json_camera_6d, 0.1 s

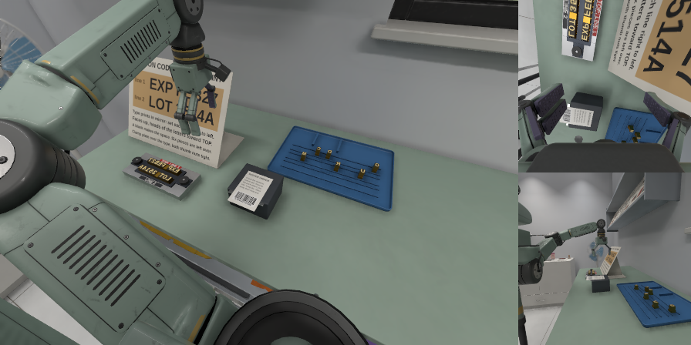R -147 -139 544, -1 68 73, 24 -71 66, 120. Base. Head 21 46. Camera 1319, 0 -69 -73
{"arm": {"position": [-0.147, -0.139, 0.544], "rotation": [-0.970, -0.182, 0.160, 0.242, -0.707, 0.664], "gripper": 0.120}, "base": [0.000, 0.000, 0.000], "head": [0.360, 0.811]}

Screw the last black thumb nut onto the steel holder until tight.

{"arm": {"position": [-0.143, -0.138, 0.544], "rotation": [-0.972, -0.169, 0.162, 0.234, -0.705, 0.670], "gripper": 0.120}, "base": [0.000, 0.000, 0.000], "head": [0.360, 0.811]}
